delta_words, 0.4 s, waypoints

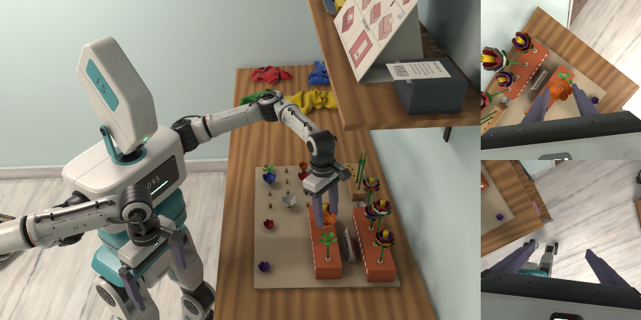R -250 824 607, 0 100 0, -59 0 -81, 128. L 189 928 894, 9 99 -9, -73 0 -68, 56. Base. Camera 1164, -5 61 79, 100 8 0

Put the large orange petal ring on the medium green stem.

R right 0 L right 1 down 12 near 19 tipaway 0 close 3 B500500500
